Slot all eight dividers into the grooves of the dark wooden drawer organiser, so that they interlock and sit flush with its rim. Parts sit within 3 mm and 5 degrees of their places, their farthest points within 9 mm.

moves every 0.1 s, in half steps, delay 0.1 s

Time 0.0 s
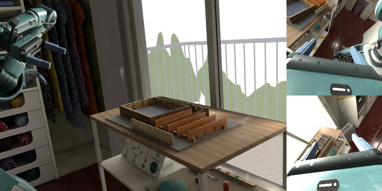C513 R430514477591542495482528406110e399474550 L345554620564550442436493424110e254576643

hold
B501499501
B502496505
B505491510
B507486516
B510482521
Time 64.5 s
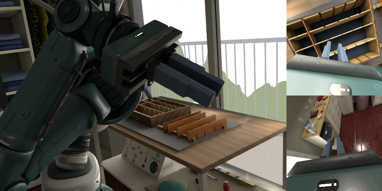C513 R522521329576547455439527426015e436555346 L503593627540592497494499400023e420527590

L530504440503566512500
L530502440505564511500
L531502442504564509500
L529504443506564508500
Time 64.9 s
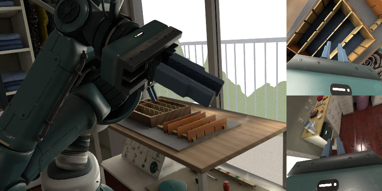C513 R523521329576547455439527426015e436555346 L510593615527595483449500414023e427532592

L530504445508566507500e545520506
L530502445508566507500e548514504
L530502445509564505500
L530504445509564505500
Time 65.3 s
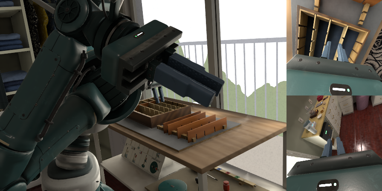C513 R522521329576547455439527426015e436555346 L516594603513597479415500447023e437536594

L531504446511564504500
L531502448510564502500
L531502448511564499500
L531502448510566498500
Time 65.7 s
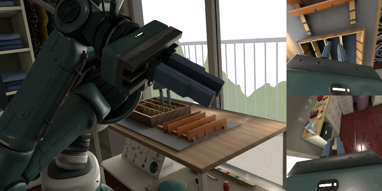C513 R523521329576547455439527426015e436555346 L522595592501599483400500491023e447540594

L532504446510566498500
L533504447510564498500
L533504447509564496500
L534504449508562494500
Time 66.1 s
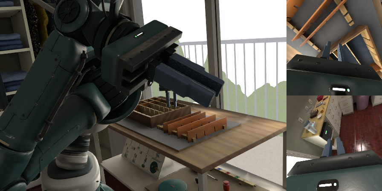C513 R522521329576547455439527426015e436555346 L529595581497600492407500538023e456543592

L533508452506560495500
L529508458505552496500
L522510466504542494500
L516512477502528495500
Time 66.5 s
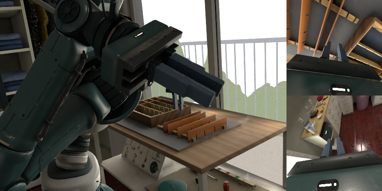C513 R523521329576548455439527426015e436555346 L535597571498600498431500573023e464545590

L510514484501518497500
L506510493502508499500
hold
hold
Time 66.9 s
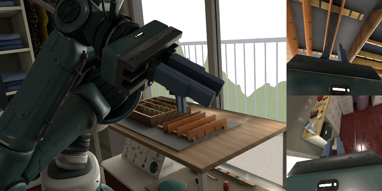C513 R523521329576548455439527426015e436555346 L538599567501600500443501582023e466546589

hold
L497514499498500501500
L497528499
L497538499
